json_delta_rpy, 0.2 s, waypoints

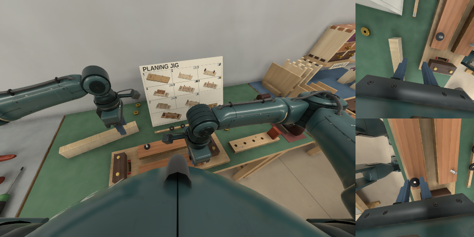R 288 -55 92, 1 0 -100, 96 27 1, 25. L 393 218 132, 1 1 -100, -96 -26 -1, 38. Base. Head 0 49. Camera 107 0 511, 66 0 -75, 0 -100 0

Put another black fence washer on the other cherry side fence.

{"right": {"position": {"x": -2.9, "y": 1.0, "z": 0.0}, "rotation": {"roll": 0.0, "pitch": 0.3, "yaw": 0.0}, "grip": 0.00}, "left": {"position": {"x": 0.1, "y": -0.1, "z": 0.0}}}
